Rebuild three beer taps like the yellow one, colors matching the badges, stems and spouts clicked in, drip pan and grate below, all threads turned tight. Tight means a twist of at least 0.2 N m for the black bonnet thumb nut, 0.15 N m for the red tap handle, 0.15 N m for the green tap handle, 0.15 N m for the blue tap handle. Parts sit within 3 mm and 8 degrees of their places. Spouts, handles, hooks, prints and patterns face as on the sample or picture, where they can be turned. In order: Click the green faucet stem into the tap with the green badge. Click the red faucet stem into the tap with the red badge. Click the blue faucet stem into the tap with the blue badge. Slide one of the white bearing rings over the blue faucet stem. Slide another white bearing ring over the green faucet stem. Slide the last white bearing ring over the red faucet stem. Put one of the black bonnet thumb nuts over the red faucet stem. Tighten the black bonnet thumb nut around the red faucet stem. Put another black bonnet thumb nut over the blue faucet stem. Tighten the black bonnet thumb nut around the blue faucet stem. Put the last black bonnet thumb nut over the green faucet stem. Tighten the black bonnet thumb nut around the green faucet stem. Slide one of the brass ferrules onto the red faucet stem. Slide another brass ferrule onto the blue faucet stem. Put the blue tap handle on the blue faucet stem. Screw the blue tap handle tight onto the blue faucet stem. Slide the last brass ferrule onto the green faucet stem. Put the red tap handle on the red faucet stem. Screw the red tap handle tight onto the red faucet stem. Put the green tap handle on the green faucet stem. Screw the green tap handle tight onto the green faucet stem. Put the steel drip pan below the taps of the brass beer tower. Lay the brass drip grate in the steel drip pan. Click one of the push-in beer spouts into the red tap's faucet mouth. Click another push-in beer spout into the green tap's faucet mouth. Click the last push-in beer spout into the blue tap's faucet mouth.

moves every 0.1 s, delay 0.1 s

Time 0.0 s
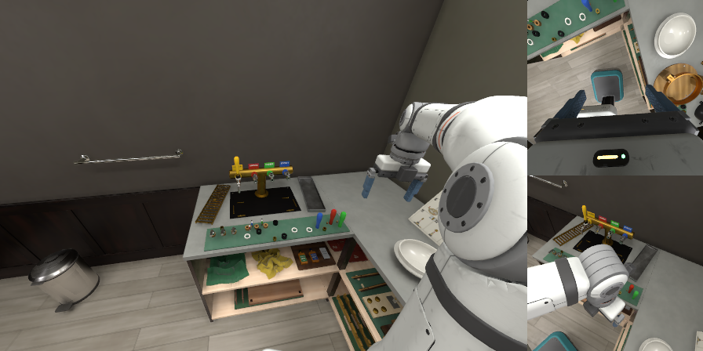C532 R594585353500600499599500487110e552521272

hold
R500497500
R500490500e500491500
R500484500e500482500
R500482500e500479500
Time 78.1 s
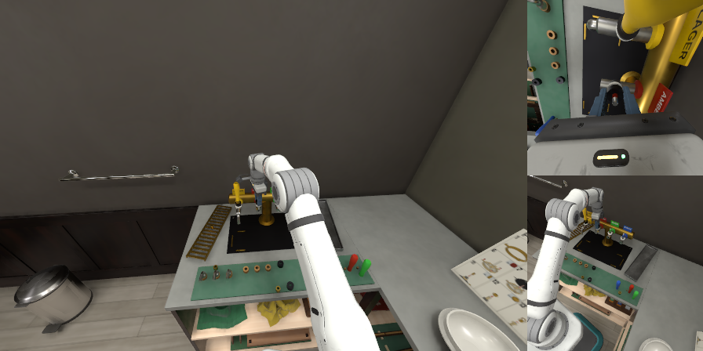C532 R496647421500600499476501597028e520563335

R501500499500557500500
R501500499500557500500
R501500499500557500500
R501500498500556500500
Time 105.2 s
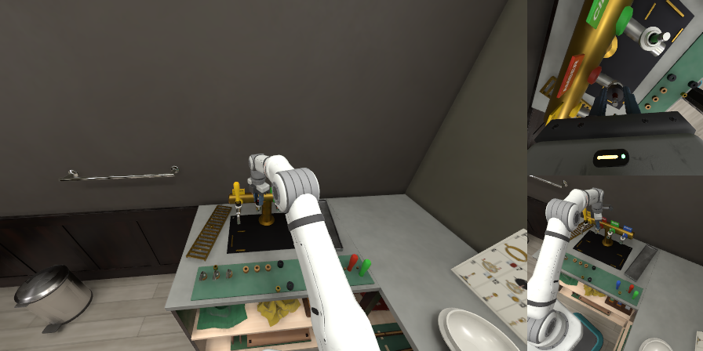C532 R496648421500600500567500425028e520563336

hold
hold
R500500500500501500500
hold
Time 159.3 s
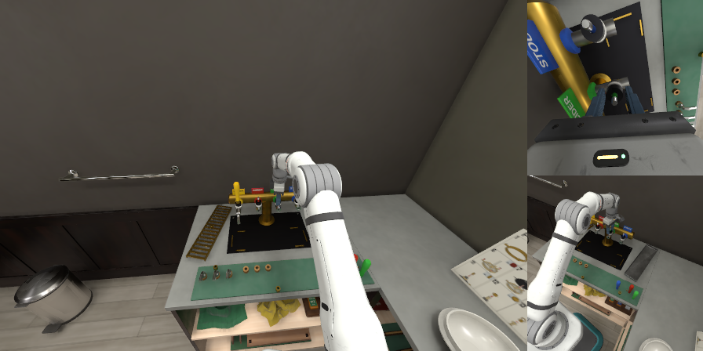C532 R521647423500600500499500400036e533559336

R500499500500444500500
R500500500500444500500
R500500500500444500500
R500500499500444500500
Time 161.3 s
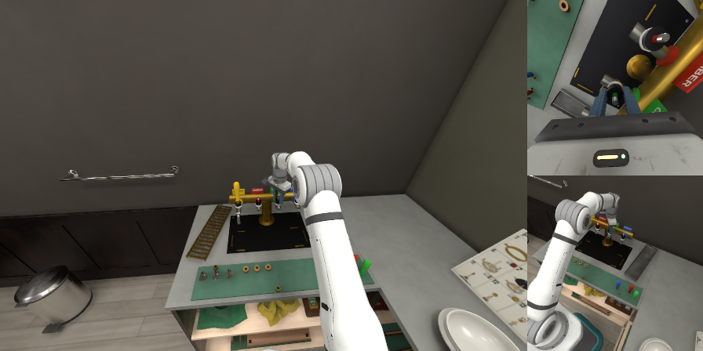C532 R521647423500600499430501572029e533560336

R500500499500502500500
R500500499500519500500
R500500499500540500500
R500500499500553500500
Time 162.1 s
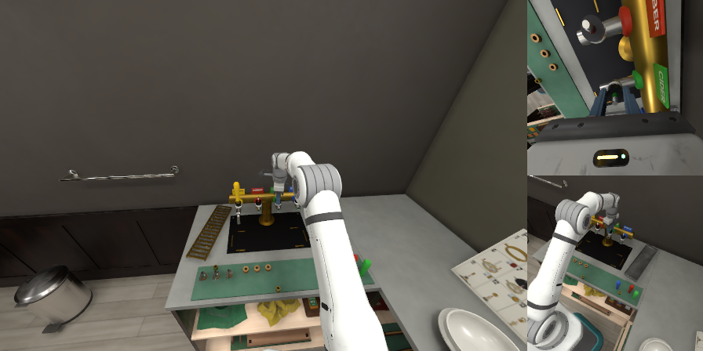C532 R521647423500600499522501598028e533560336

R500500499500556500500
R500500499500556500500
R500500499500556500500
R500500499500556500500
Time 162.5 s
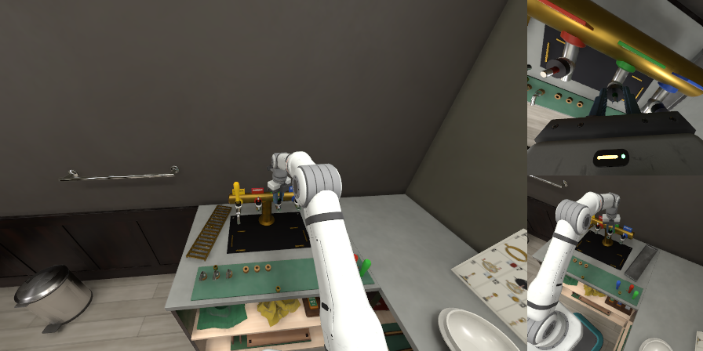C532 R521647423500600499586500550028e533560336

R500500499500556500500
R500500499500556500500
R500500499500556500500
R500500499500556500500
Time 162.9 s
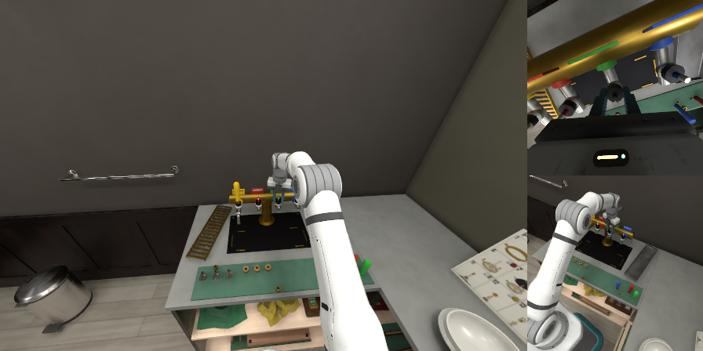C532 R521647423500600500596500471028e533560336

R500500499500556500500
R500500499500556500500
R500500499500555500500
R500500499500555500500
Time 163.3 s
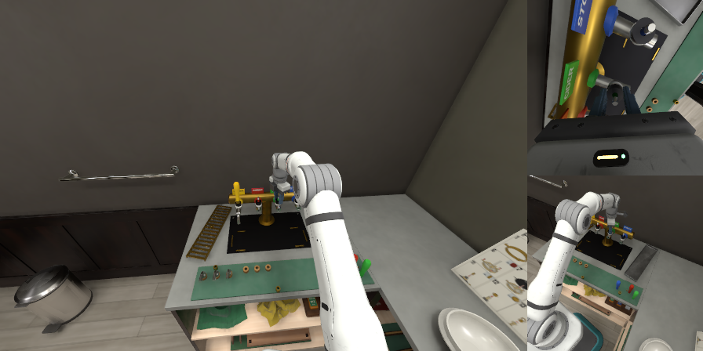C532 R521647423500600500535500406028e533560336

R500500499500556500500
R500500499500556500500
R500500499500554500500
R500500499500537500500
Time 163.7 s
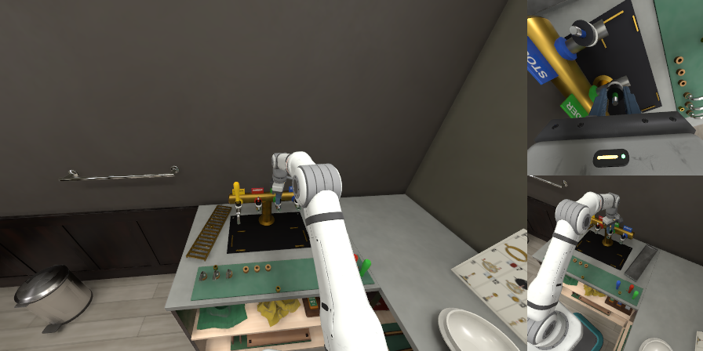C532 R521647423500600500465500406028e533560336

R500500499500516500500
hold
hold
R500500499500500500510
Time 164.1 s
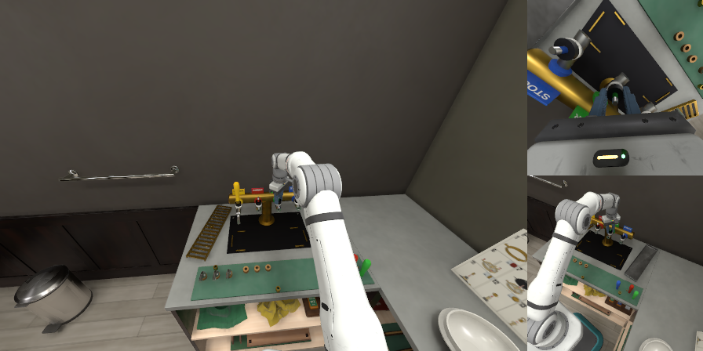C532 R521647423500600500443500418028e533560336

R500500499500500500508
hold
hold
R500499500500498500500
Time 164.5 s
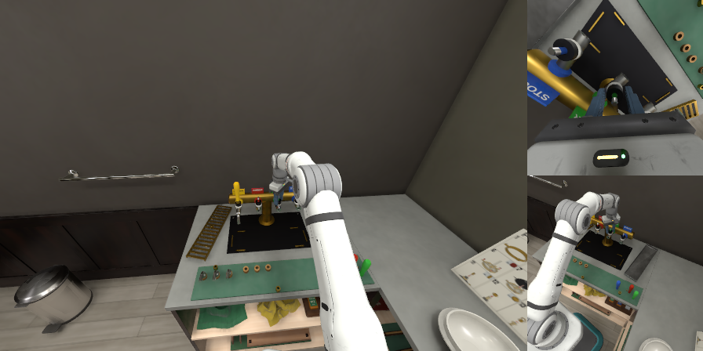C532 R521647423500600499443500418036e533560336

R500499500500481500500
R500500500500460500500
R500500500500448500500
R500500500500444500500
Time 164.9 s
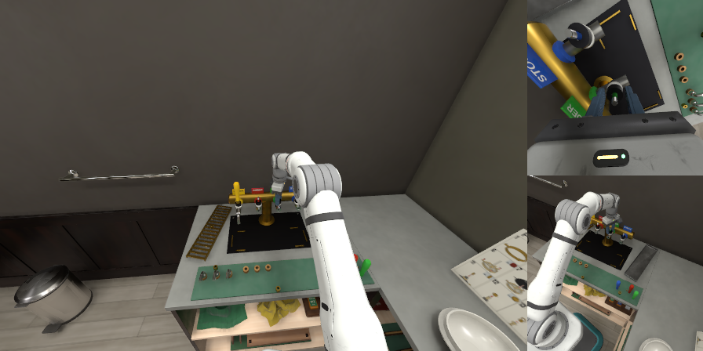C532 R521647423500600500478500402036e533560336

R500499500500444500500
R500499500500444500500
R500500500500444500500
R500500500500445500500
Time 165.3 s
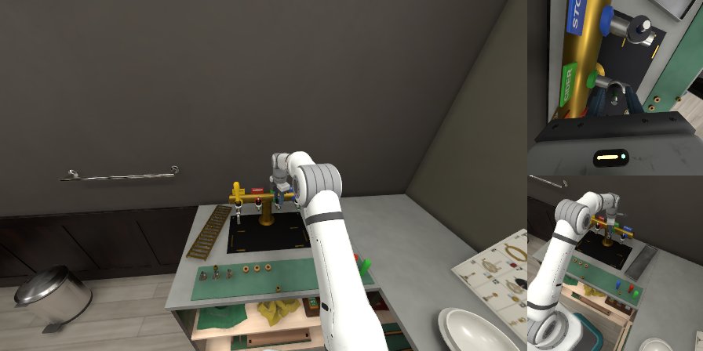C532 R521647423500600500557500418036e533559336

R500500499500445500500
R500500499500444500500
R500499500500444500500
R500499500500445500500
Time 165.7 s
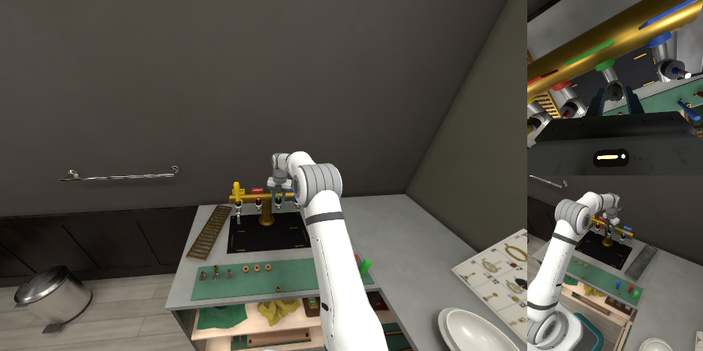C532 R521647423500600500600500496036e533559336

R500500500500445500500
R500500500500444500500
R500500500500444500500
R500500500500444499500
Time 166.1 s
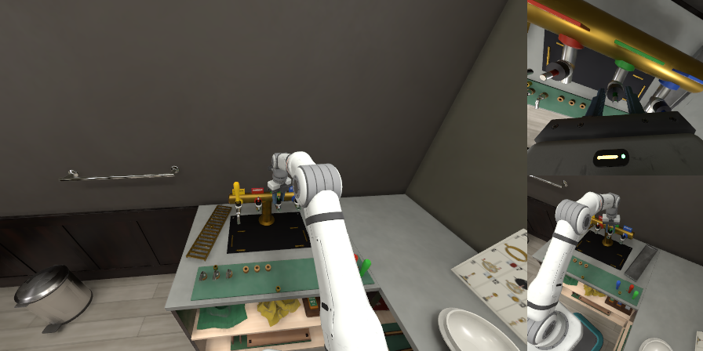C532 R521647423500600499578501563036e533560336

R500499499500444499500
R500499499500445500500
R500499500500445500500
R500500500500444500500
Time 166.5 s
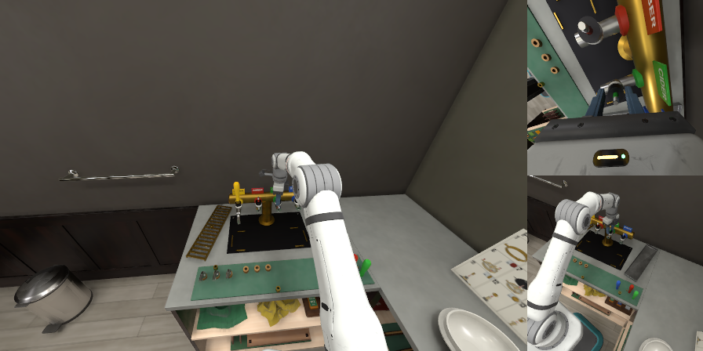C532 R521647423500600499508501600036e533560336

R500500500500444500500
R500500500500446500464
R500500500500463500500
R500500500500484500500
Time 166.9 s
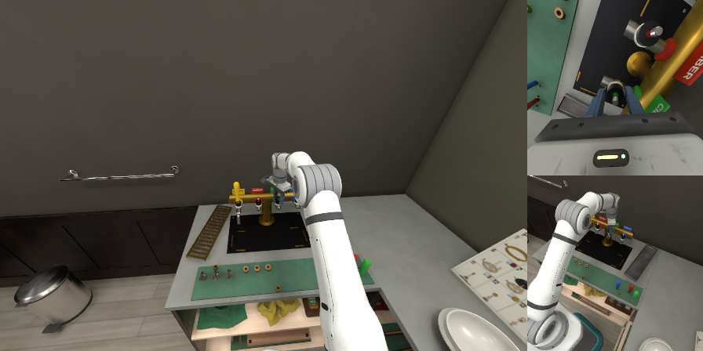C532 R521647423500600499435501576036e533560336

hold
R500499499
hold
R500499499500502500500
R500499499500519500500
